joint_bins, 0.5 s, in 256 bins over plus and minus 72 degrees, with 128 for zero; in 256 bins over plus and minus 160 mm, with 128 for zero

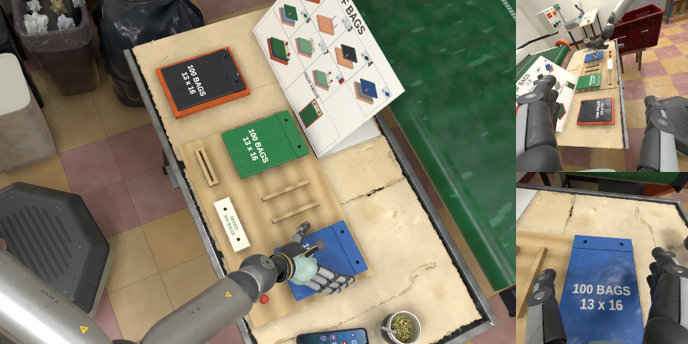R joints 91 74 -125 86 -6 -18 -172, 667 -568 846, 78 -15 -61, -9 -99 13, 126, tips 0 -80 142, 23 79 144, 0 79 144, -23 78 144. L joints 72 56 -52 94 -65 41 121, 566 138 1129, 2 -91 -41, -93 14 -35, 126, tips 0 76 145, 23 -74 147, 0 -74 147, -23 -74 147. Torso joints 702. Base. Camera 281 -616 2013, 29 24 -93, 82 -56 12

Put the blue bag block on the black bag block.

122 124 127 123 134 129 129 255 128 128 128 128 128 128 128 128 128 128 128 128 128 128 128 128 128 128 128 255 128 128 128 128 128 128 128 128 128 128 128 128 128 128 128 128
